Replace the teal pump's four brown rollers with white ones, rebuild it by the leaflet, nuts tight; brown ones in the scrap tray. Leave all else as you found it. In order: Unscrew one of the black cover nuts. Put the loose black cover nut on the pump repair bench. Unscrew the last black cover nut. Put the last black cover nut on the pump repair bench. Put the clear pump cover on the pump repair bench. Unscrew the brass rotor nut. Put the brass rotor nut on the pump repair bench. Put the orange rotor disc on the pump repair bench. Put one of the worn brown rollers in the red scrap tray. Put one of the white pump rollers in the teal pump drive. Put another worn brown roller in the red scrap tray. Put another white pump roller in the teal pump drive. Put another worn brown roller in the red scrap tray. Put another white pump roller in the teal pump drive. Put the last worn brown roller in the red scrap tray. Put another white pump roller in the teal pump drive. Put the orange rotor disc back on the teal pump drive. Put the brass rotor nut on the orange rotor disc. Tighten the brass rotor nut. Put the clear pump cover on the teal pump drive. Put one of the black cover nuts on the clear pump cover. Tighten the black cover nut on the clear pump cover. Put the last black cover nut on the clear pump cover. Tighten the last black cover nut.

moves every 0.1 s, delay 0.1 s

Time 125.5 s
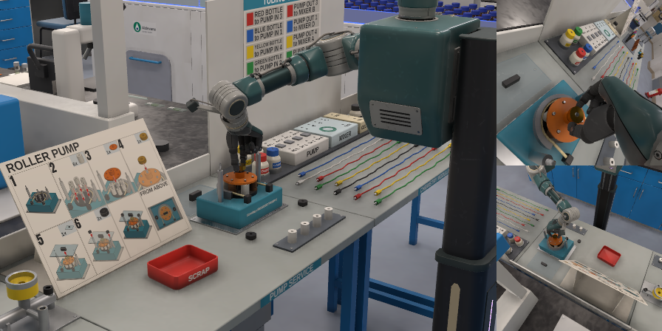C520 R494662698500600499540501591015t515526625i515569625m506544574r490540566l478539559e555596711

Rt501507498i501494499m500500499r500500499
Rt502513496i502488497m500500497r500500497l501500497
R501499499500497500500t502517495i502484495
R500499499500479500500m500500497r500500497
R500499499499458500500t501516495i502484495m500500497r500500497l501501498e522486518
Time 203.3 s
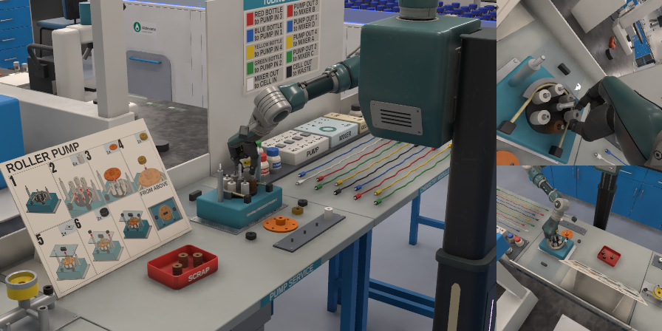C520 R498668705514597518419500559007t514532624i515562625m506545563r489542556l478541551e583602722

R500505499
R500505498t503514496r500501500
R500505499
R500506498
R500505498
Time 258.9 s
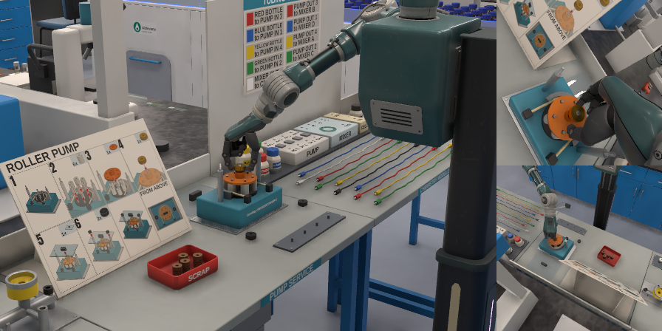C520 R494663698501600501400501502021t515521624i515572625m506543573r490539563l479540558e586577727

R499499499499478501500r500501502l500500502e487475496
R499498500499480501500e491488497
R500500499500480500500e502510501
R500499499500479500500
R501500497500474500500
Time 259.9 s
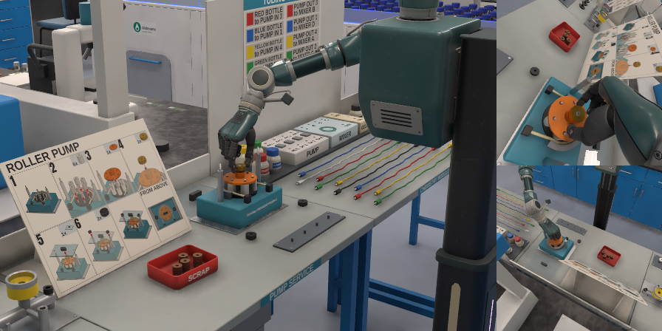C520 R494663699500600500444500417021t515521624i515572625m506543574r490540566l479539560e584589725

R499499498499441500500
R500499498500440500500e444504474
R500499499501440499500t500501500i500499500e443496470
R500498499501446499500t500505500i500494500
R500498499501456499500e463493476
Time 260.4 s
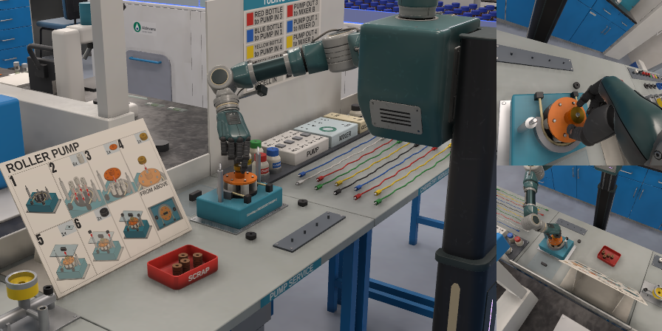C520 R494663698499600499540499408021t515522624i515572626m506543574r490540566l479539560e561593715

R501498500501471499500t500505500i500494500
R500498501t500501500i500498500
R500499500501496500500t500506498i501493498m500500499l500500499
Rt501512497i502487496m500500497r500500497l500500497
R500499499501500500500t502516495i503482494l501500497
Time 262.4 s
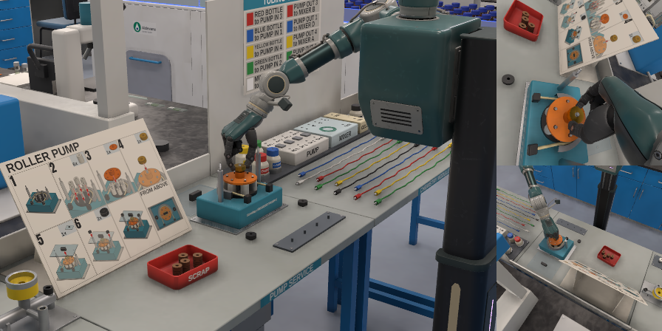C520 R493663699500600500408500460013t515528624i515566625m507545563r490542556l478542551e586577727

R501500499500521500500
R501500498501521500500
R501501498500522500500
R501501499500523500500
R501500499500523500500
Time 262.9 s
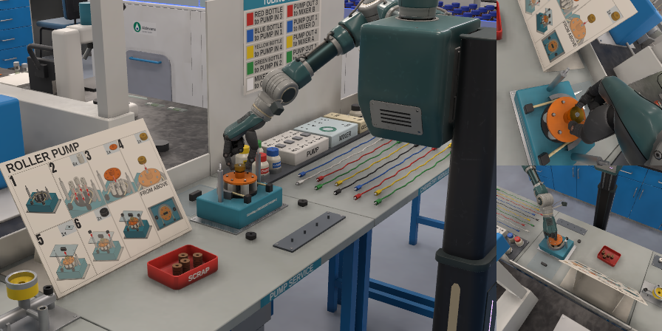C520 R494663698500600500400500495012t515528624i515566625m507545563r490543555l478542551e584572726

R501500498501528500500e499519499
R501501498501541500500
R500500499501554500500e477523493
R500500499501560500500
R500500499501561500500e456516484
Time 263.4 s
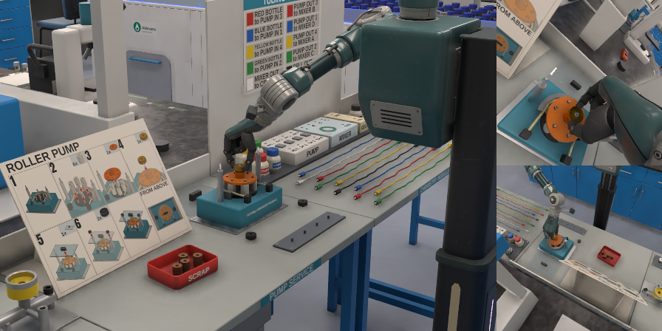C520 R494663699500600499419500558013t516527624i515566625m507545563r490543555l478542551e582582726

R500500499501560500500
R500499499501560499500
R500499499501561499500i502485496e459521475
R500499498501556499500t501510498i501491498
R500499498501543499500t501502500i500499500
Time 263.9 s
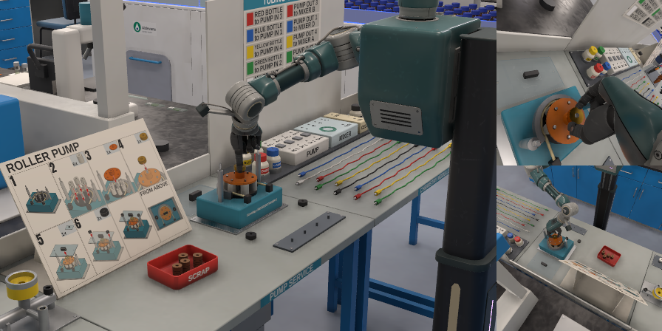C520 R494663699499600500509500600013t515526624i516565625m507545563r490543555l478542551e562592716

R500500498500520499500t501499500i500501500
R500500499500484500500t501499500i500501500e506492506
R501500499500456500500t501498500i500502500
R502499498499443500500t500498500i500502500
R501500498499441499500t500497500i500503500e537479523
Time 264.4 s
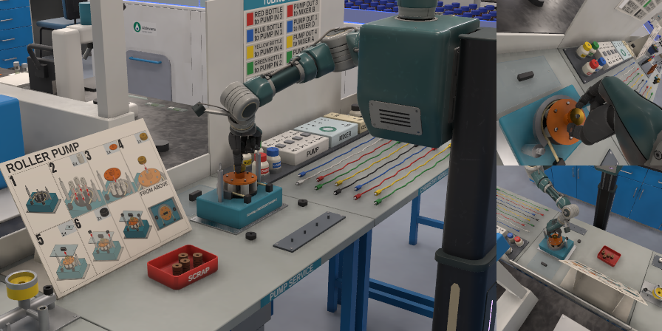C520 R494663699500600500499500600018t516523624i515567625m507545563r490543555l478542551e560592715

R500500498499440499500
R500499498499440500500t500499500i500502500m500499505r500498504l500498504
R501500497499440500500i500502500m500498507l500499503e543483516
R501499498499442501500i500502500m500498507r500498507l501498506
R500499498499446501500m500500506r500500504e523477507
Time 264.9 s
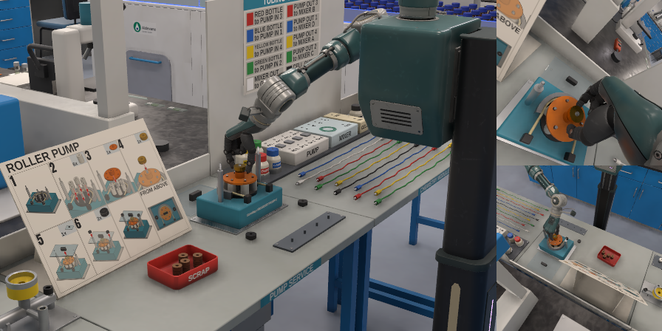C520 R494663699501600500414501551020t515521624i515571626m507543568r490541559l478540554e580584725

R500500498499451500500m500501505r500500503l500500503
R499498498499460501500r500500502l500500502
R499498499499471501500r500500502l500500502
R499498499499478501500r500500502
R500499500500481500500r500500502e491489497
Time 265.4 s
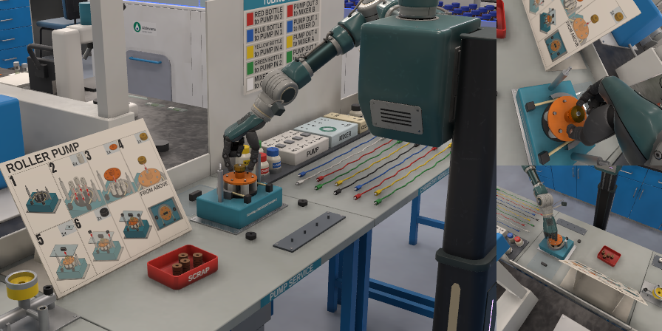C520 R494663698501600500401501485021t515521624i515572626m507543574r490541564l478539559e584571726

R499499499500481500500e502508501
R501500498500480500500r500499501
R501499497499475500500
R501499498500469500500e510549501
R500500498499465500500e506551498
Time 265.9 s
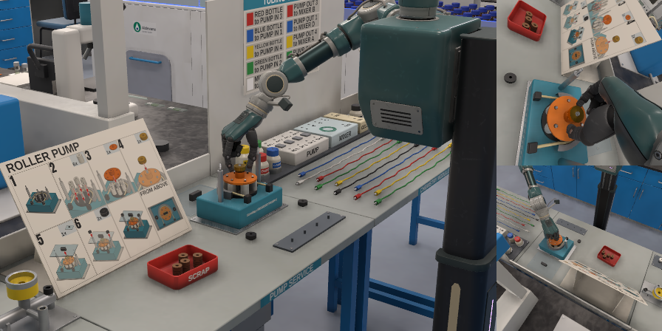C520 R494663699501600500414501450021t515521624i515572626m507543574r490540566l478539559e584575726

R501500499499460500500
R500499498499451500500
R499498498500444500500
R499499498500441500500
R499499498500440500500
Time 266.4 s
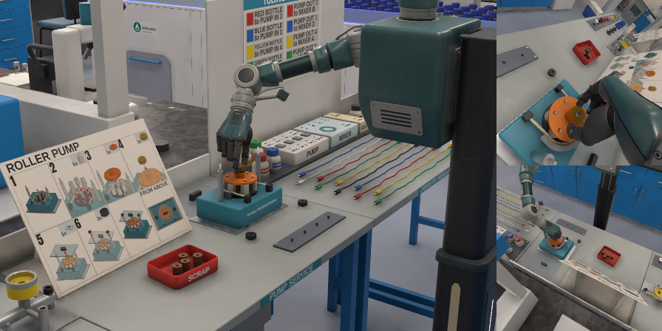C520 R494663699500600500476500403021t515521624i515572626m507543574r490540566l478539559e577592723

R500499499500440500500e444499471
R500499499501445499500t500505500i500495500e448492470
R500497500501454499500
R500498499502467499500t500505500i500495500
R501499500502483500500t500504500i500496500
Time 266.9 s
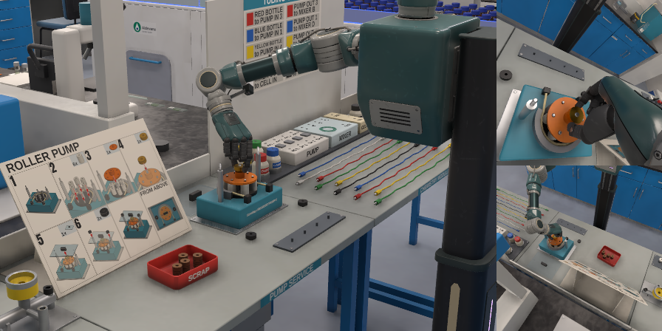C520 R494663698500600499565499424015t516525625i515568626m507543574r490540566l478539559e552592709

Rt500505499i501494499
Rt500511497i501488497m500500497r500500497l501500498
Rt501516495i502483494
R500499499500503499500m500500497r500500497l501500497
R500499499500521500500t502517495i503482494m500500497r500500497e510500508
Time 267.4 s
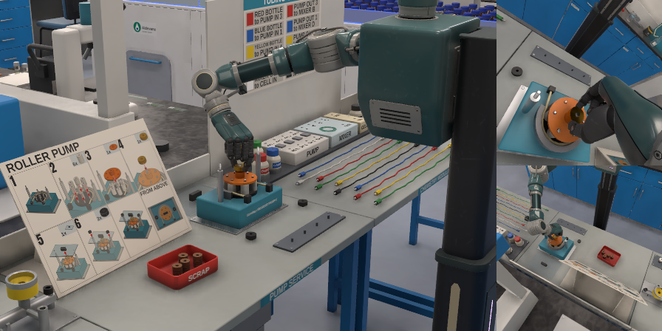C520 R494663698500600500568500427012t515528624i515566625m507544571r490540564l479539557e551592708

R501500499501542500500i503482495m500500497r500500497l500500498
R501500499501556501500m500500497r500500497l500500498
R501500499501560501500m500500497r500500497l500501498e551500529
R501500499500561501500
R501500499500561501500t503516496m500500497r500501497l500501498
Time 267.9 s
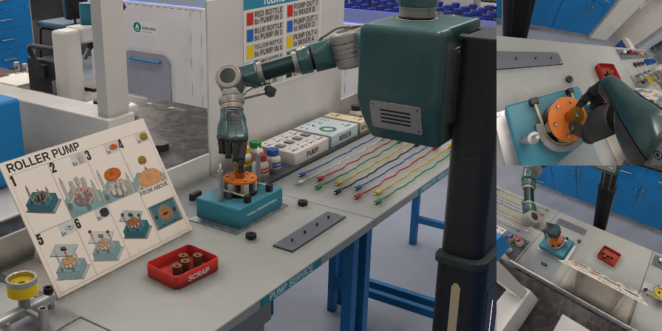C520 R494663698500600501497501400012t514528624i515566625m507544567r490540559l479540554e566592718

R500500499500557501500e547491517
R500501499501553501500m500500497l500501498e536480513
R500501499501545501500
R501500498500535501500m500501498r499501499e512479505
R501500499500528501500
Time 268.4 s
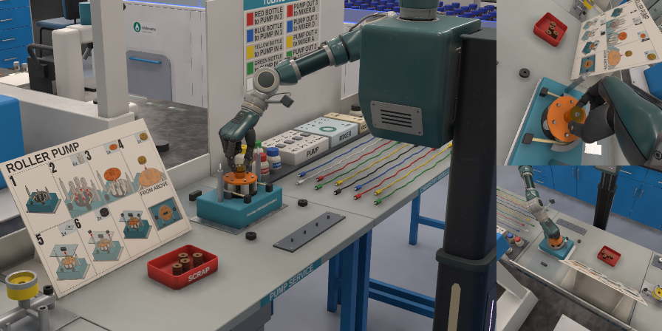C520 R493663699500600500421501439012t515528624i515566625m507544563r490541557l478541551e585585726

R501501499500525500500
R501501499501524500500r500502499
R501500498501523500500e494480499
R501500498500524500500
R501501498500525500500
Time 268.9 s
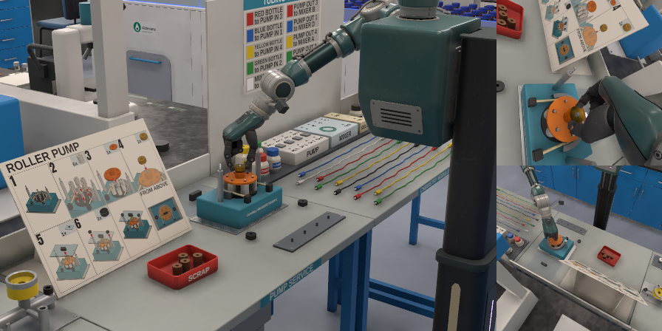C520 R493663698500600500402500481012t516528624i515566625m507545562r490543556l478541551e586574727

R501501498500526500500e506515501
R501500499501526500500
R501501499501534499500
R500501499501546500500e488523496
R500500499501555500500
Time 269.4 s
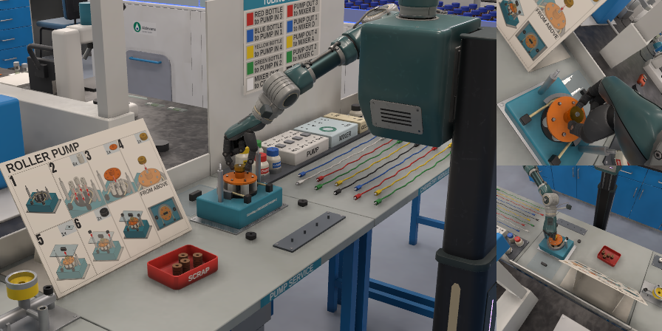C520 R494663699500600500407500536012t516528624i515566625m507545562r490543556l478541551e585583726

R500500499501559500500e464520488
R500500499501560500500
R500500499502561500500e454519479
R500500499501561500500
R500499499501561499500e459520474
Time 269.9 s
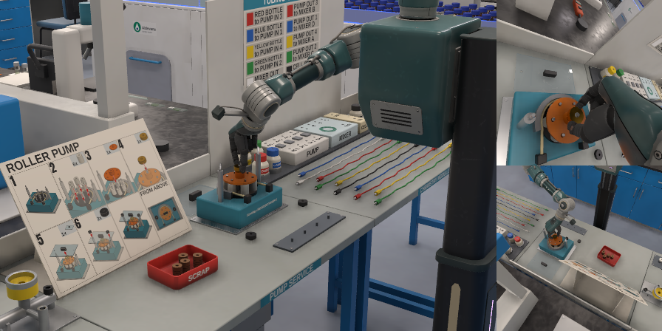C520 R494663699499600500482500598013t515527625i515565625m507545562r490543556l478541551e566593718

R500499499501553499500t501509498i501492498
R500500498501540499500t501500500i500501500e473505482
R500499498500513499500t501499500e488491495
R500499499500480499500i500502500
R501499499499456499500t501498500i500502500e523481519
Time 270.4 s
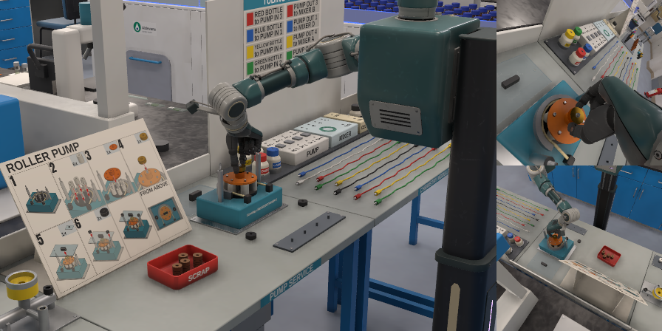C520 R493663698500600500531500595016t515525625i515567626m507545562r490543556l478541551e556596711

R502500498499446500500t501498500i500502500
R501500498499444500500t500496500i500504500m500499504r500499504l500499502
R501500498499444500500t499497500m500499506l500498505
R500499498500444500500t499498500i500503500m500500506r500498507l500499504
R500500498500444500500m499500506e540485515
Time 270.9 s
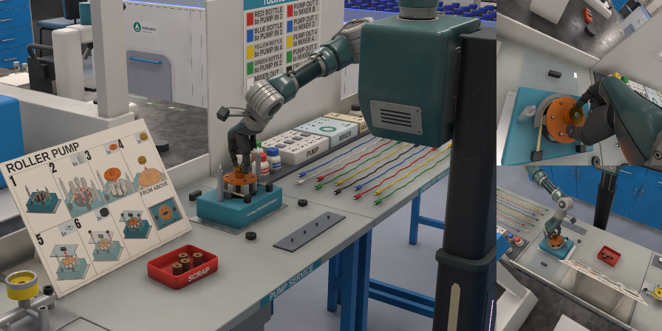C520 R494663699500600500444500583022t516521625i515571625m507544567r490542559l478540554e572588721

R500500498499444500500t500501500m499500506r500501503l501500502
R500499498499445500500r500500502e528477509
R500498499499451500500r500500502l500500502
R499498499499464501500m500500501l500500502
R499498499499474501500r500499501
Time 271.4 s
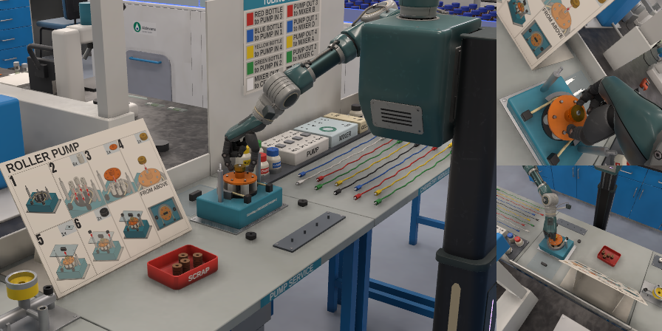C520 R494664698501600501400501508022t515521625i515573626m506543573r490541565l478540557e586579727

R500499498499479500500r500499501
R500498499499480500500
R499499499499480500500l500499501
R499499500500479501500e500506500
R500500498500478501500e510527504
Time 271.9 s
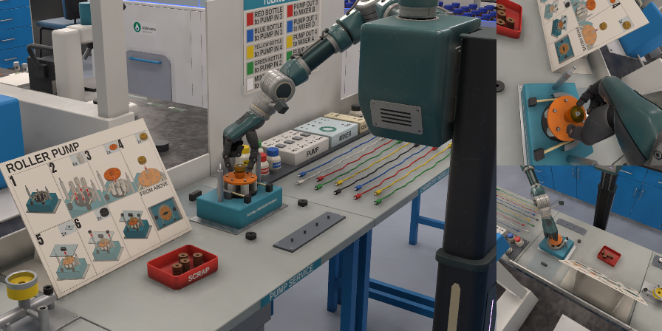C520 R494663699501600500404501471021t515522625i515573626m506543574r490540566l478539559e583570726

R502500498500477500500
R501499498500477500500l501500500e510536501
R500500497500474500500e504538498
R501500498500464499500e494539494
R500499498500454500500
